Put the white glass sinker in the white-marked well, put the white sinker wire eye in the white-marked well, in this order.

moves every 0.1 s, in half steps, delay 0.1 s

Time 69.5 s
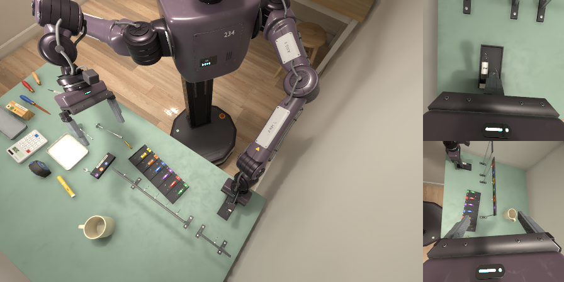C568 R428632310526579444454459421110e378614405 L526726274483595474416500554000e571622350

L502502502
hold
hold
hold
L500498502500500500510
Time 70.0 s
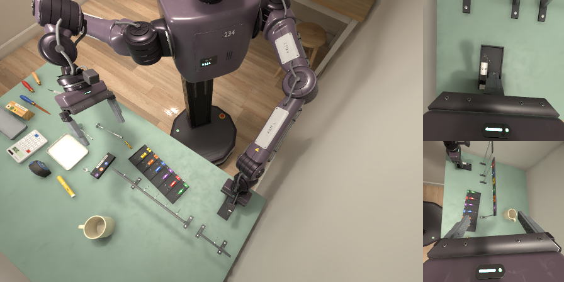C568 R428632310526579444454459421110e378614405 L526727274483595474416500554000e570623350

L502498502500500500507
hold
hold
L501498504
hold
hold
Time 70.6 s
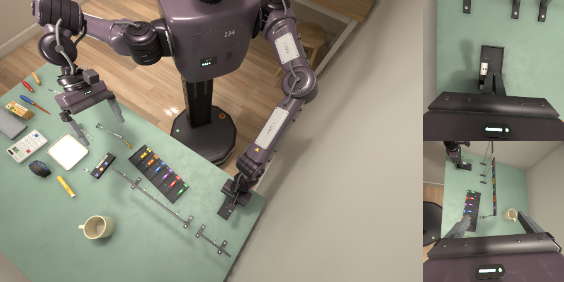C568 R428632310526579444454459421110e378614405 L526727274483595474416500554004e570623350

hold
hold
hold
hold
L501494504500500500507
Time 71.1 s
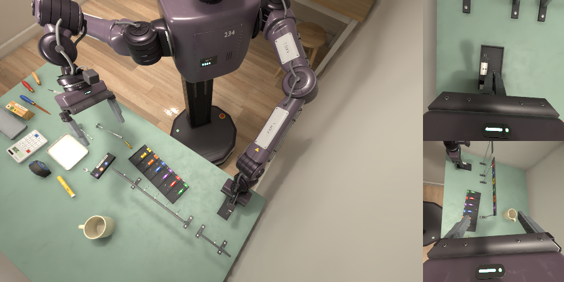C568 R428632310526579444454459421110e378614405 L526727274483595474416500554004e570622350

L503488504
L503484504
L503480506498500500516
L503468508494500503500
L503452510489500506540
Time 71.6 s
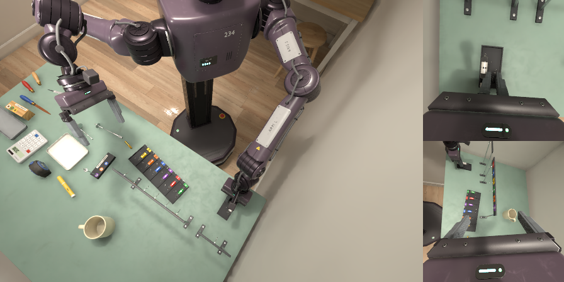C568 R428632310526579444454459421110e378614405 L526724274483595474416500554018e571620350

L502436512483500510540
L499420510480500515540
L500416512478500515531
L496420513478500515500
L493436511480500513500
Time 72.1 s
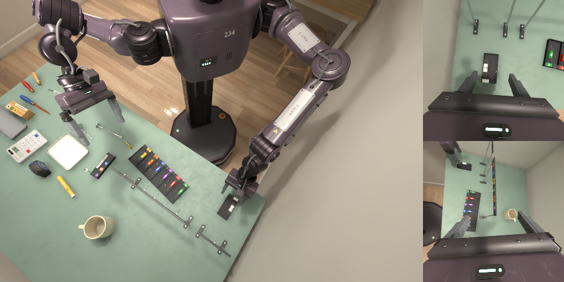C568 R429632310526579444454459421110e378614405 L527706277474587459416501554077e588610356

L495454507485500510500e529484522
L499474504491500505500
L500492502
hold
hold
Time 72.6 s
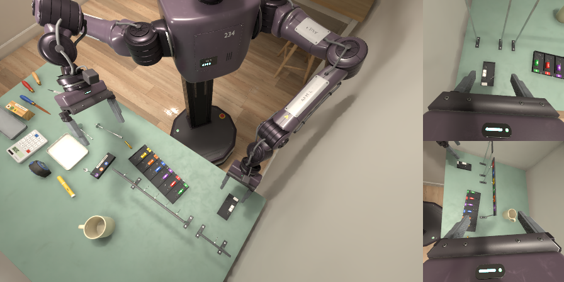C568 R428632310526579444454459421110e378615404 L526695278468580448416501554079e596606362

hold
hold
hold
L502500502
hold
hold
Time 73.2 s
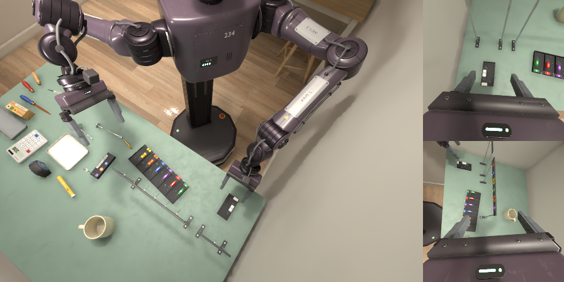C568 R428632310526579444454459421110e378615404 L526696278468580449416501554079e596607362

hold
hold
hold
hold
hold
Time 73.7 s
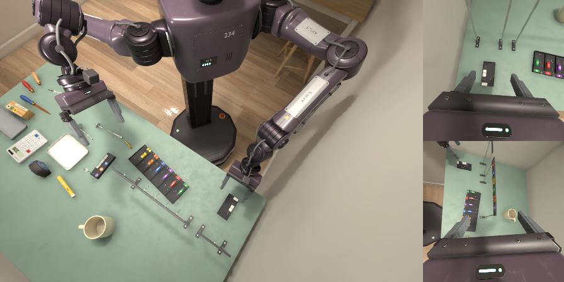C568 R428632310526579444454459421110e378615404 L526696278468580449416501554079e596607362

hold
hold
hold
hold
hold
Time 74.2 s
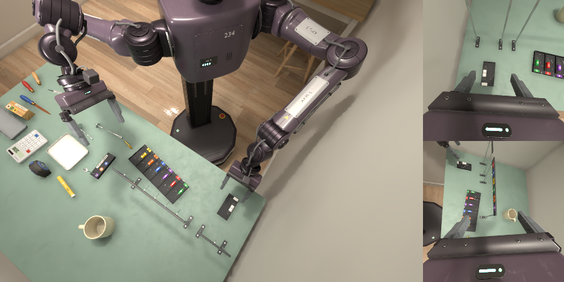C568 R428632310526579444454459421110e378615404 L526696278468580449416501554079e596607362

done
